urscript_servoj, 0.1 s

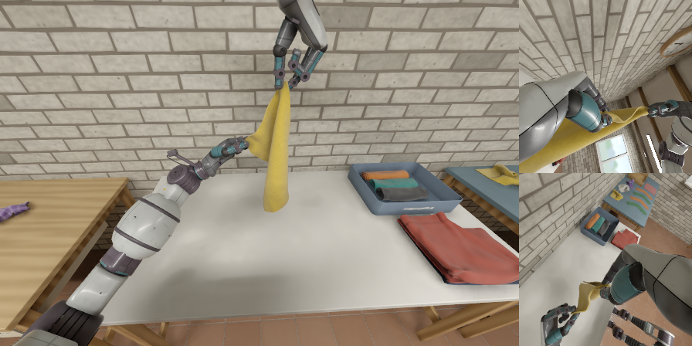R joints 152 27 -112 95 -65 100 -35, 656 -60 1401, 7 34 -94, 10 -94 -33, 0, tips 20 48 153, 25 69 154, 9 55 81. L joints 46 30 -26 98 -37 43 -156, 680 41 1226, -38 -78 49, -90 43 -1, 0, tips 22 -46 153, 25 -68 155, 9 -56 80. Torso joints 519. Base. Head 0 38. Camera 173 0 1505, 79 0 -62, 0 -100 0
servoj([2.6598, 0.4659, -1.9512, 1.6587, -1.1397, 1.7491, -0.6038]) # right
rq_move(255) # right
set_thumb([0.020, 0.048, 0.153]) # right
set_index([0.025, 0.069, 0.154]) # right
set_middle([0.009, 0.055, 0.081]) # right
servoj([0.7968, 0.5192, -0.4485, 1.7151, -0.6536, 0.7544, -2.7273]) # left
rq_move(255) # left
set_thumb([0.022, -0.046, 0.153]) # left
set_index([0.025, -0.068, 0.155]) # left
set_middle([0.009, -0.056, 0.080]) # left
set_torso([0.519])
set_base([0.000, 0.000, 0.0000])
set_head([-0.0009, 0.6627])

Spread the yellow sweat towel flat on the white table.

servoj([2.6456, 0.5274, -1.9317, 1.7217, -1.1928, 1.6732, -0.6531]) # right
set_thumb([0.022, 0.052, 0.151]) # right
set_index([0.025, 0.066, 0.153]) # right
servoj([0.8198, 0.5522, -0.4597, 1.7107, -0.6766, 0.7726, -2.7231]) # left
set_thumb([0.022, -0.051, 0.151]) # left
set_index([0.025, -0.063, 0.154]) # left
